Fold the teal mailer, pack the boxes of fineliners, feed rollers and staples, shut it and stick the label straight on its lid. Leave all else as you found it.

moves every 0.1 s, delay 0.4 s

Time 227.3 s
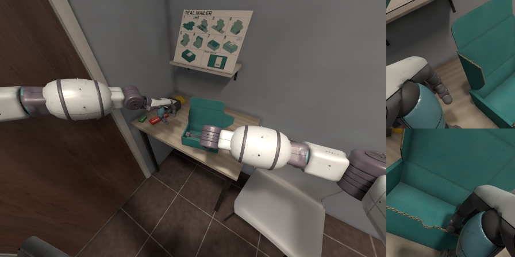C544 R524642367495600507541496591025t521535653i530581655m506581654e619575288 L468619397523597506446518418028t521475654i522409655m508446593e354538305 E518544

R552477487506485502500e556480448 L483510522498481494500
R555481485506483502500e557481439 L483510522498481494500
R556482485507483502500e553481434 L482511523499480494500
R552483486506484502500e546481435 L482512522498480494500
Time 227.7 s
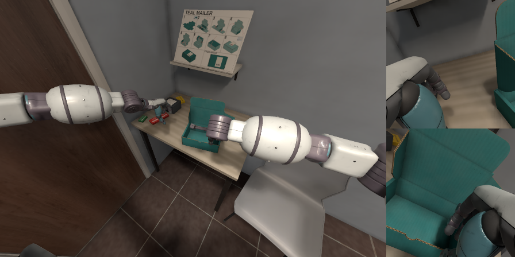C544 R531627366495599509535493593026t521535653i530581655m506581654e626567286 L462624407531595509471519406047t521488654i521395655m508446593e355542304 E518544

R534489491504489502500 L482511523498481494500
R514496497 L483511523498481494500
L482513523498481494500
L482512523499481493500
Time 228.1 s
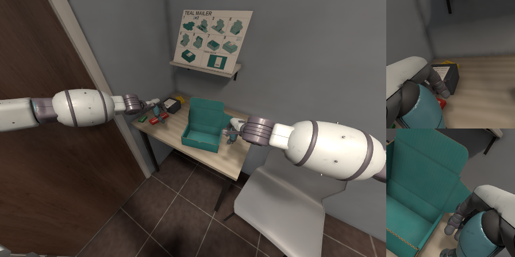C544 R552619361490598517513485598026t521535653i530581655m506581654e647559263 L454628416536592516499517401050t522490654i522394655m508446593e355546305 E518544

L482511523499480493500
L483511521498480494500e511507511
L485510521498481494500e512507512
L484511522498481494500
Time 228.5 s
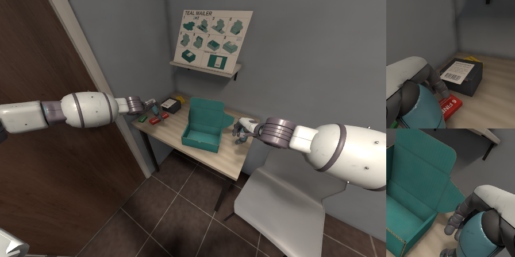C544 R558617359487597518506483598026t521535653i530581655m506581654e655556252 L448632426540589522527512404050t521491654i522394655m508446593e358551307 E518544

L483513523498481494500
L485516521498482494500
L490523514499487496500
L495527506
